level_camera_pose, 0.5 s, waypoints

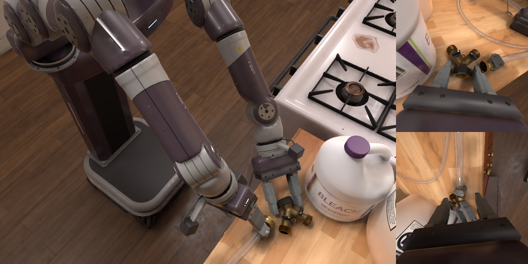R 97 687 256, 44 90 -7, -74 41 53, 60. L 203 758 311, 26 62 -74, -94 0 -33, 51. Camera 777, 0 83 56, 100 0 0
R524672314544590493426541553060 L551689328526562426406500467051

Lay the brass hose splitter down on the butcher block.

R507660319543590493425540553060 L551689328526561426406500467052
